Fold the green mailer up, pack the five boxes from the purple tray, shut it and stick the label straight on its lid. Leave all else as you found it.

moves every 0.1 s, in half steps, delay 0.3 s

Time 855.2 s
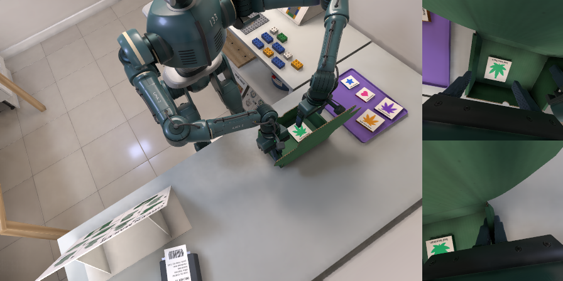C563 R536732340522590464415500447009e451671342 L568716373501600499416500446089e583641445

L603502537496492495500
L602506536496494495500
L600514527496494495503
L597528514496494495500
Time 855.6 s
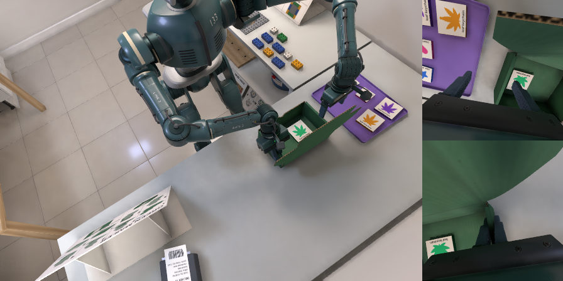C563 R536732340522590463415500447009e451671342 L590715382504600495419500441089e586642458

L591546498496494495495e500522474
L587560483496494495500e496528451
L564552481497496497500e495528453
L530528489
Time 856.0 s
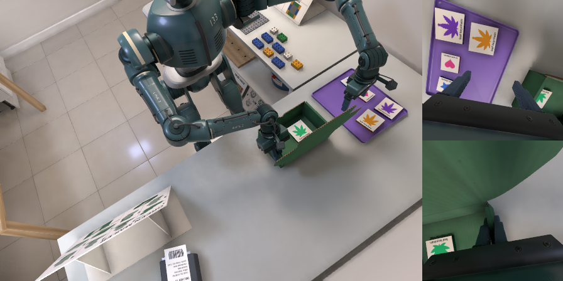C563 R536732340522590463415500447009e451671342 L612718388507599491422500438092e587646462

L508508494499500498500
hold
L500502497
hold
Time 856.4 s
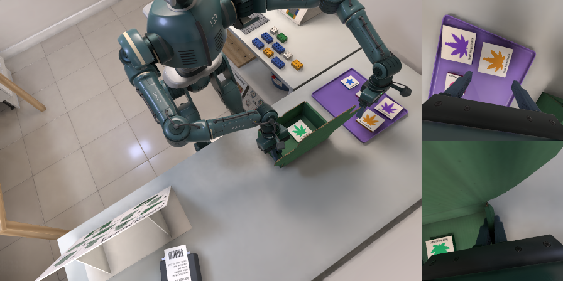C563 R536732340522590463415499447009e451671342 L626727385508599490424500435087e587651454

hold
L513518484
L527536470
L529544469
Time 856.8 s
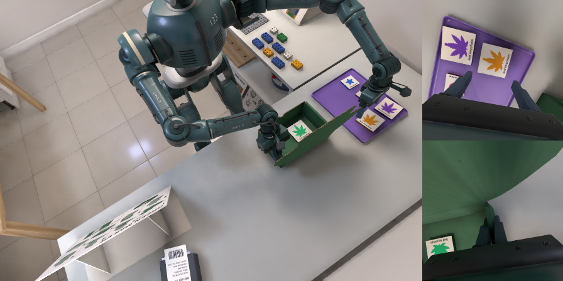C563 R536732340522590463415500447009e451671342 L626727385509599489424500435087e587651454

L524540475
L516538484
L508534491
L505522496
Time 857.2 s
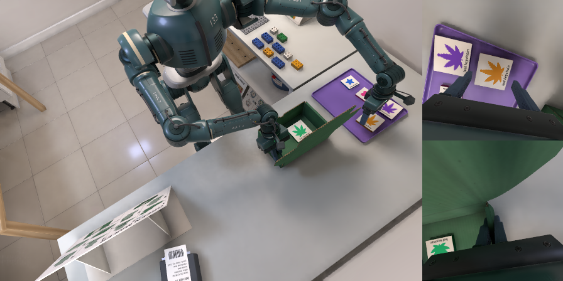C563 R536732340522590463415500447009e451671342 L630734379509599489424500435087e584657445

hold
hold
L502502499502500499481
hold
